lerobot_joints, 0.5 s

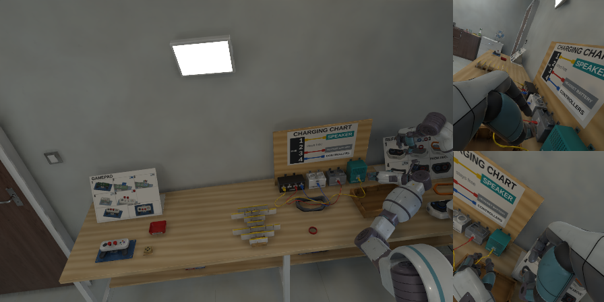R joints 102 38 -47 100 52 -99 43, 813 -180 1172, 0 0 -100, 100 1 0, 9, tips 24 37 133, 26 79 136, 9 54 92. L joints 77 -7 -54 76 -41 -115 138, 864 -72 986, 83 20 -52, 13 -98 -17, 6, tips 22 -39 153, 24 -77 155, 8 -54 93. Torso joints 434. Base. Camera -423 731 2186, 82 0 -57, -8 -99 -12
{"right_j1.pos": 101.8, "right_j2.pos": 37.9, "right_j3.pos": -47.3, "right_j4.pos": 100.3, "right_j5.pos": 52.3, "right_j6.pos": -99.1, "right_j7.pos": 43.3, "right_grip.pos": 8, "right_thumb_x.pos": 24.1, "right_thumb_y.pos": 37.0, "right_thumb_z.pos": 133.3, "right_index_x.pos": 25.9, "right_index_y.pos": 79.4, "right_index_z.pos": 135.8, "right_middle_x.pos": 8.9, "right_middle_y.pos": 54.1, "right_middle_z.pos": 92.4, "left_j1.pos": 77.0, "left_j2.pos": -6.9, "left_j3.pos": -53.9, "left_j4.pos": 75.6, "left_j5.pos": -41.2, "left_j6.pos": -115.0, "left_j7.pos": 137.9, "left_grip.pos": 5, "left_thumb_x.pos": 21.6, "left_thumb_y.pos": -39.0, "left_thumb_z.pos": 153.2, "left_index_x.pos": 23.5, "left_index_y.pos": -76.8, "left_index_z.pos": 155.1, "left_middle_x.pos": 8.5, "left_middle_y.pos": -54.3, "left_middle_z.pos": 92.9, "t1.pos": 433.7, "forward.pos": 0.0, "left.pos": 0.0, "turn_left.pos": 0.0}

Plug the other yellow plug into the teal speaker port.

{"done": true}
